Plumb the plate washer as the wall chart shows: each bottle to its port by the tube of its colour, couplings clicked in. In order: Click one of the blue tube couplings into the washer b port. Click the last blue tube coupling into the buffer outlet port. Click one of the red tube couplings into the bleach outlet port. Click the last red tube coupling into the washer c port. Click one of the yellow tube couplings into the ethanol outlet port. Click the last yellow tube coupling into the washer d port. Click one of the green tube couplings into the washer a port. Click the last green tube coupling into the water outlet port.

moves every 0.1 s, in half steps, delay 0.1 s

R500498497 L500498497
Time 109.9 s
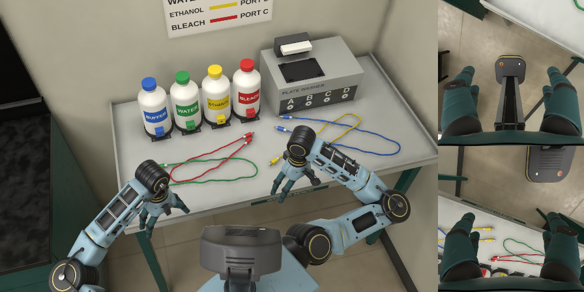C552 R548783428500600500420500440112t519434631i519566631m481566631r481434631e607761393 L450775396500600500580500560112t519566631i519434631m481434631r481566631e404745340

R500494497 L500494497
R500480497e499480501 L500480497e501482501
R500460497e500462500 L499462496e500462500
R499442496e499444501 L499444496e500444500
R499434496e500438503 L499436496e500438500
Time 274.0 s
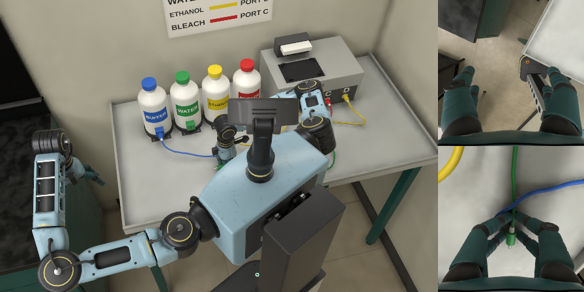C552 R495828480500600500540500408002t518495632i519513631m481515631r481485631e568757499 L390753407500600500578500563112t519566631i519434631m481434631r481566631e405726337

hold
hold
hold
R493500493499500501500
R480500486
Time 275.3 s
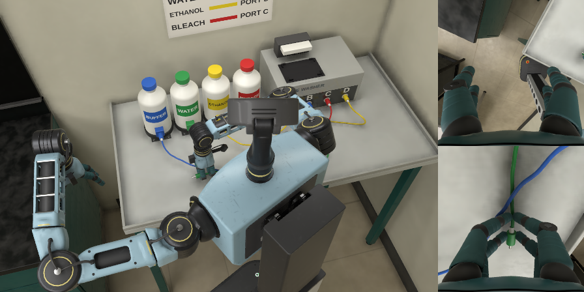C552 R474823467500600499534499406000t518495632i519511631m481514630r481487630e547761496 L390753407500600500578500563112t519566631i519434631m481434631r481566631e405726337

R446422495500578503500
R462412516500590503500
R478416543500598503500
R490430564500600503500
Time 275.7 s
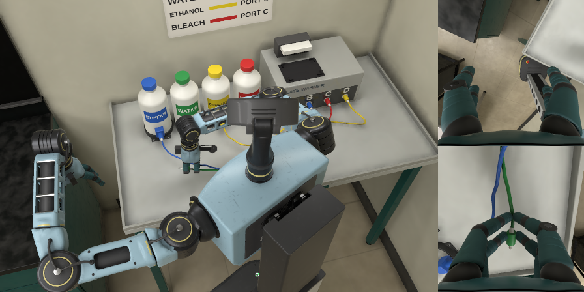C552 R464811467499600500492500400000t518495631i519510631m481514630r481487630e537759494 L390753407500600500578500563112t519566631i519434631m481434631r481566631e405726337

R502450583500602503500
R509470596500602503500
R515496599501602501500
R515520596501600501500
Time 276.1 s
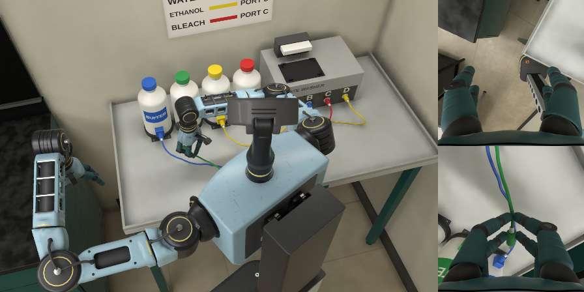C552 R464803482498600501433499426000t518495631i519510631m481514631r481487630e540757496 L390753407500600500578500563112t519566631i519434631m481434631r481566631e405726337

R513544589501594501500
R509560582501584501500
R505568569501564501500
R500566554501544501500i500456462
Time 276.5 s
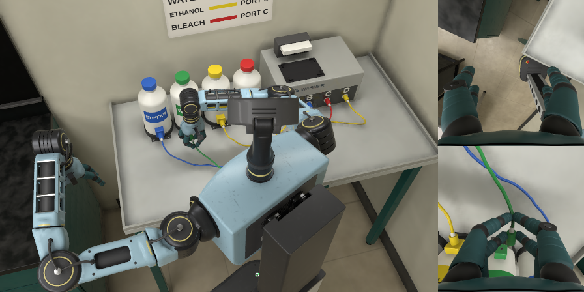C552 R465810495498600502407499463000t518495631i519510631m481514631r481487630e543759496 L390752407500600500578500563112t519566631i519434631m481434631r481566631e405726337

R499550535501524501500
R500532520
R501516510
R503506503e497494503
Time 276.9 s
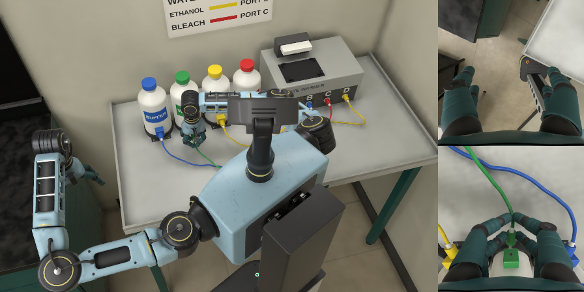C552 R465818501499600503403499477000t518495631i519510631m481514631r481487630e542762494 L390753407500600500578500563112t519566631i519434631m481434631r481566631e405726337

hold
hold
hold
hold
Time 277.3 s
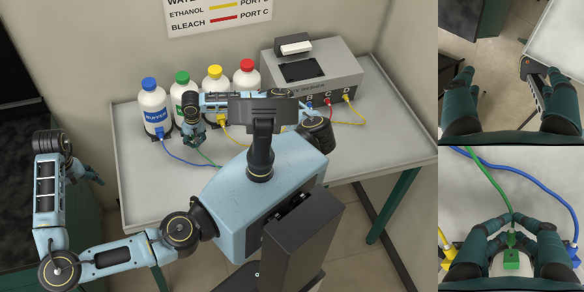C552 R465818501498600503403499477000t518495631i519510631m481514631r481487630e543761495 L390753407500600500578500563112t519566631i519434631m481434631r481566631e405726337

R501498507501494499500
R500498514501490499500
R500498520501490499500
R499498521
R499498521
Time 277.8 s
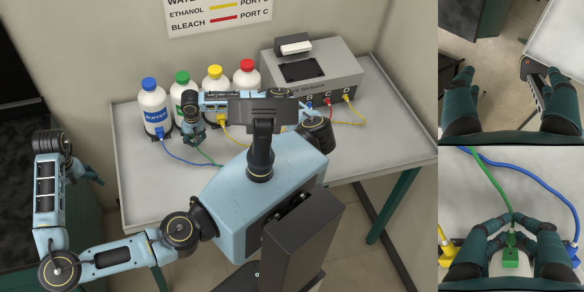C552 R465818503499600503404500473000t518495631i519510631m481514631r481487630e542761495 L390753407500600500578500563112t519566631i519434631m481434631r481566631e405726337

R497498520
R497498520
R497498520
R497498520
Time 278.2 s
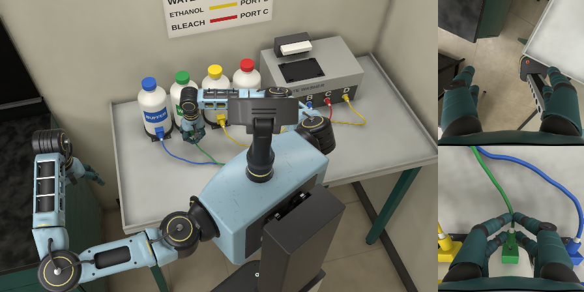C552 R464818507499600503404500472000t518495631i519510631m481514631r481487630e541760495 L390753407500600500578500563112t519566631i519434631m481434631r481566631e405726337

R497498520
R497498523
R497500523
R496500524
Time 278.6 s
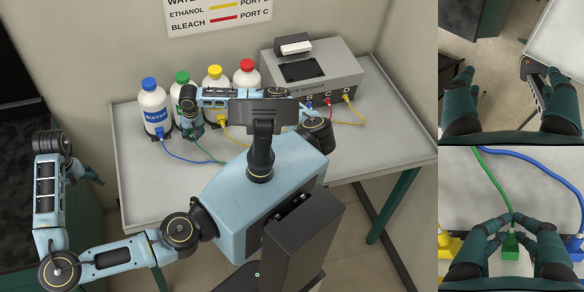C552 R463818509499600503404500471000t518495631i519510631m481514631r481487630e539759494 L390752406500600500578500563112t519566631i519434631m481434631r481566631e405726337

R497500523t501532476
R497500523
hold
hold
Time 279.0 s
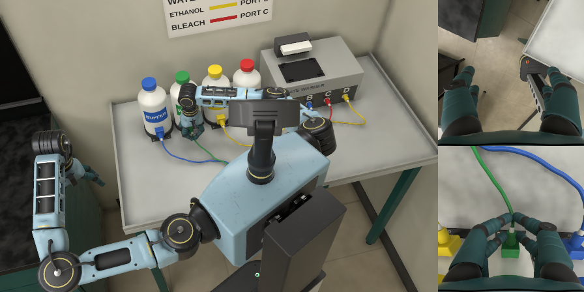C552 R463818511500600503404500471000t518495631i519510631m481514631r481487630e538759494 L390752406500600500578500563112t519566631i519434631m481434631r481566631e404726338

hold
hold
R500500503
R504500493
R504500490
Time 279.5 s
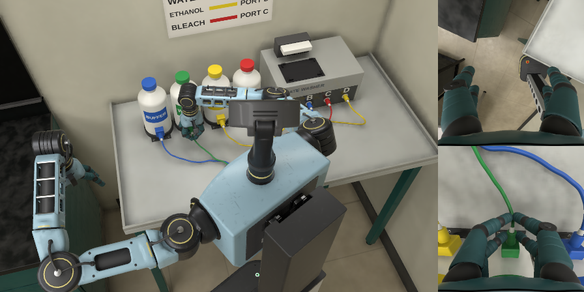C552 R463818511499600503404500471000t518495631i519510631m481514631r481487630e538759494 L390752406500600500578500563112t519566631i519434631m481434631r481566631e404726338

hold
R504500493
hold
hold
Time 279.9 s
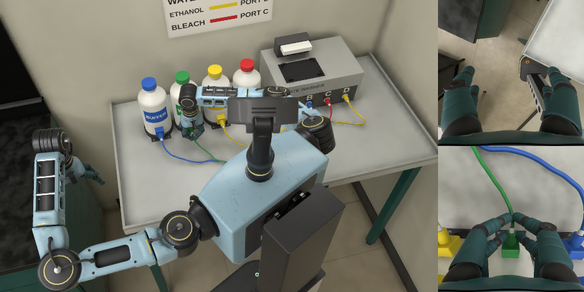C552 R463818510499600504404500472000t518495631i519510631m481514631r481487630e539759495 L390753407500600500578500563112t519566631i519434631m481434631r481566631e405726338

hold
R503500497t501528480i500460468m500460471r500538472
Rt501508493i500480487m500479488r500519489
R501500499t501482500i500510499m500507499r500492500
R501498496t501474500i500522500m500518500r500481501
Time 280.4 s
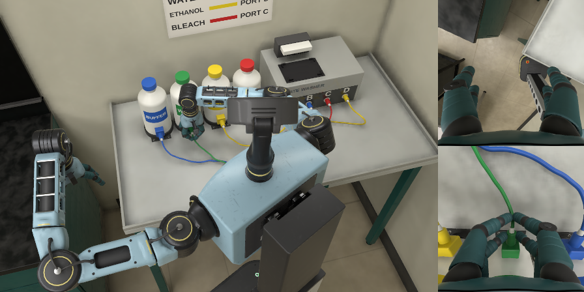C552 R463818510499600504404500472000t518493630i519510631m481515630r481487630e539759495 L390753407500600500578500563112t519566631i519434631m481434631r481566631e405726337

R504490490t501472501i500526501m500520501r500479501
R507478479t500484500i500519501m500516501
R514460457t500495500i500507500m500506500r500493500
R519444435m500501500r500499500
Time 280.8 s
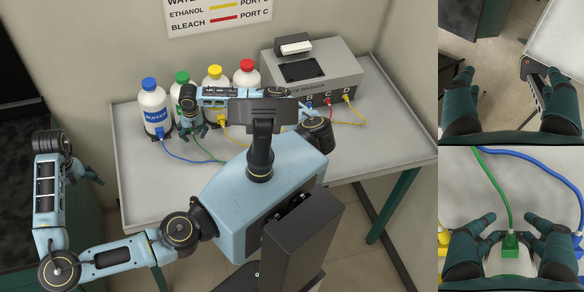C552 R463816508499600504404500472050t519467631i519532631m481532631r481468631e541759495 L390753407500600500578500563112t519566631i519434631m481434631r481566631e405726337

R525428412499500499500
R529416397t500501500
R530414390496500499500
R530418392494500497500e501476510
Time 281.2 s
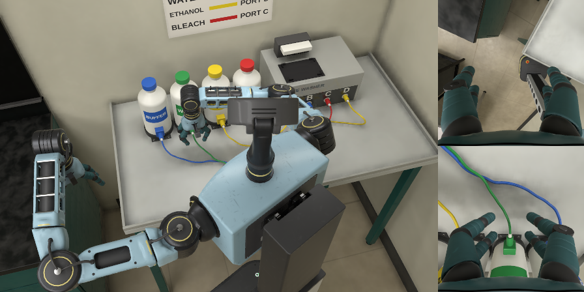C552 R467805494499600504404500472049t519468631i519532631m481532631r481468631e544758497 L390753407500600500578500563112t519566631i519434631m481434631r481566631e405726337

R525426409e496464513
R521434431494500497500e492454514
R515446456e492450514
R510456473e493448513
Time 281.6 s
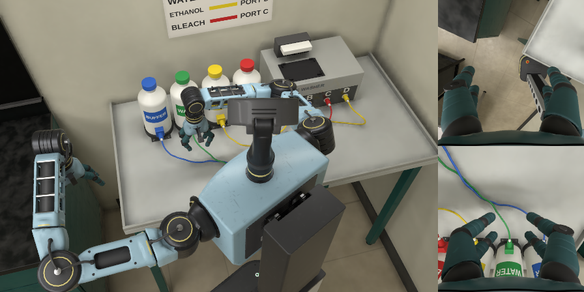C552 R470794481499600502404500472048t519468631i519532631m481532631r481468631e544753498 L390753407500600500578500563112t519566631i519434631m481434631r481566631e405726337

R507468487496500499500e496456510
R504478493e499468507
Re499480504
R504494499
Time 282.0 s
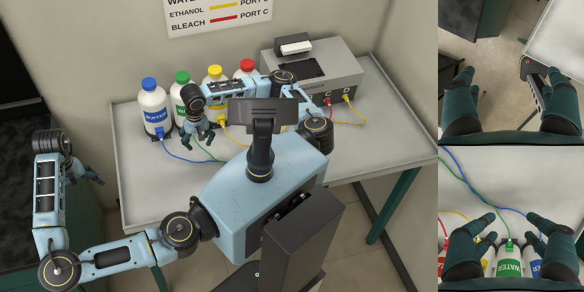C552 R471788478500600500404500472048t519468631i519532631m481532631r481468631e543745500 L390753407500600500578500563112t519566631i519434631m481434631r481566631e405726337

hold
hold
R503498500
hold
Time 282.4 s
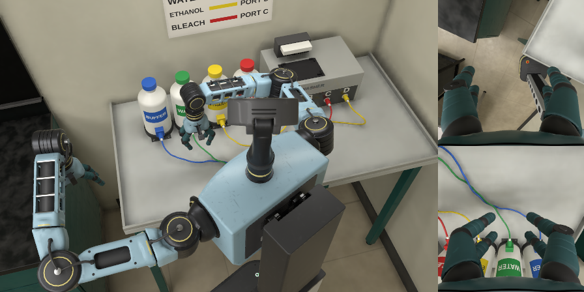C552 R471787478500600500404500472048t519468631i519532631m481532631r481468631e543745500 L390753407500600500578500563112t519566631i519434631m481434631r481566631e405726337

hold
hold
hold
hold
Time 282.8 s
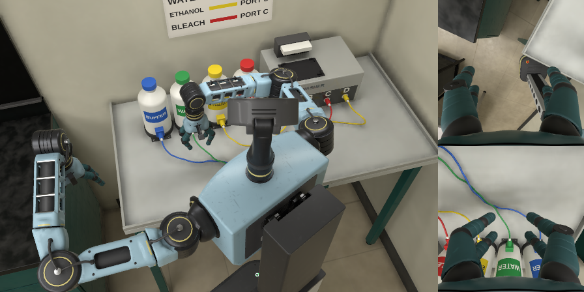C552 R471787478500600500404500472048t519468631i519532631m481532631r481468631e543745500 L390753407500600500578500563112t519566631i519434631m481434631r481566631e405726337

hold
hold
hold
hold
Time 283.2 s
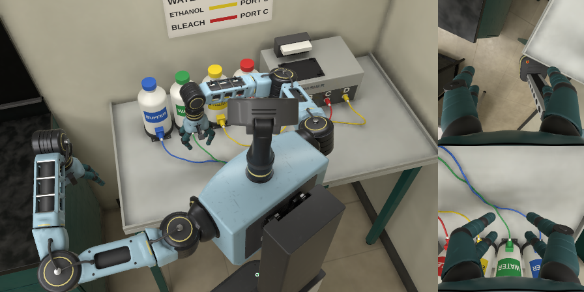C552 R471787478500600500404500472048t519468631i519532631m481532631r481468631e543745500 L390753407500600500578500563112t519566631i519434631m481434631r481566631e405726337

done
